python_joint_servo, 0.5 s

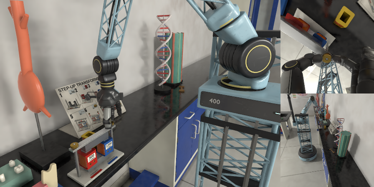R joints 46 39 -24 124 38 25 45, 274 -480 161, 1 0 -100, -83 -56 -1, 23, tips 0 -25 158, 30 111 168, 0 21 160, -30 111 168. Torso joints 738. Base. Camera 839 98 594, -76 -55 -34, -58 82 -2
arm.servo_j([0.803, 0.673, -0.416, 2.168, 0.671, 0.429, 0.781])
arm.gripper.move(0.023)
arm.move_thumb(0.000, -0.025, 0.158)
arm.move_index(0.030, 0.111, 0.168)
arm.move_middle(0.000, 0.021, 0.160)
arm.move_ring(-0.030, 0.111, 0.168)
torso.move(0.738)
base.move(0.000, 0.000, 0.000)

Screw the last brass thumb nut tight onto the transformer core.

arm.servo_j([0.592, 0.750, -0.666, 2.178, 0.963, 0.536, 1.612])
arm.gripper.move(0.008)
arm.move_thumb(0.000, -0.020, 0.155)
arm.move_index(0.030, 0.100, 0.174)
arm.move_middle(0.000, 0.010, 0.155)
arm.move_ring(-0.030, 0.100, 0.175)
